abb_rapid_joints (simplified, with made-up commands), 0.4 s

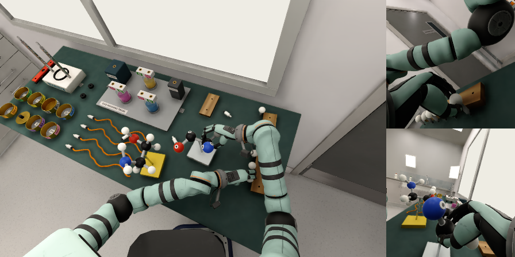R joints 25 20 4 103 110 -99 19, 456 -129 149, -19 65 -73, 70 61 36, 32, tips 13 17 104, 18 62 105, 3 61 105. L joints 46 0 -65 85 39 -33 16, 339 -268 53, 12 -52 -85, -20 82 -53, 22, tips 13 -20 105, 18 -56 105, 3 -54 106. Torso joints 291. Base. Camera 148 -155 850, 46 10 -88, -2 -99 -13
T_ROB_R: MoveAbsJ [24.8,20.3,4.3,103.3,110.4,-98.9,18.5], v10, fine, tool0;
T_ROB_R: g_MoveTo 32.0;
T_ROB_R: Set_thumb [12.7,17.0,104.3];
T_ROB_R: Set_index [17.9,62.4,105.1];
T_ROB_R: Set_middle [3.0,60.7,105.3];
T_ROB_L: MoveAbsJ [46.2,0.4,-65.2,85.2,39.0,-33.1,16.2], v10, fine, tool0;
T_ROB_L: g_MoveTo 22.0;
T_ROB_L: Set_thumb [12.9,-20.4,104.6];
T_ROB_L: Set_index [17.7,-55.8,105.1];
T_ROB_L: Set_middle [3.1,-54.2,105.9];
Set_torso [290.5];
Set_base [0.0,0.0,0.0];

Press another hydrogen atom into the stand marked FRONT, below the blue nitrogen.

T_ROB_R: MoveAbsJ [24.8,20.3,4.2,103.4,110.2,-98.9,18.7], v10, fine, tool0;
T_ROB_R: g_MoveTo 17.0;
T_ROB_R: Set_thumb [13.7,30.0,102.3];
T_ROB_R: Set_index [17.8,53.6,104.1];
T_ROB_R: Set_middle [3.1,56.1,104.2];
T_ROB_L: MoveAbsJ [46.0,1.3,-64.8,87.4,39.0,-35.1,17.0], v30, fine, tool0;
T_ROB_L: g_MoveTo 4.5;
T_ROB_L: Set_thumb [13.9,-37.9,99.3];
T_ROB_L: Set_index [17.7,-46.6,102.2];
T_ROB_L: Set_middle [3.5,-48.6,103.6];
Set_base [0.0,0.1,0.0];
